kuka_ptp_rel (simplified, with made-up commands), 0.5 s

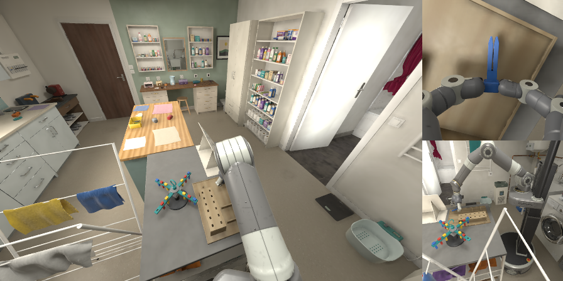R joints -30 50 -22 93 21 40 25, 675 164 919, 14 6 -99, 72 -70 6, 15, tips 0 -22 157, 30 101 174, 0 17 159, -30 105 172. Torso joints 852. Base. Camera 27 169 1738, 80 12 -58, 14 -99 0

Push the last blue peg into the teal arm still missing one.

PTP_REL {A1 3.22, A2 -4.57, A3 -0.05, A4 0.18, A5 4.56, A6 10.69, A7 6.84}
GRIP(0.3)
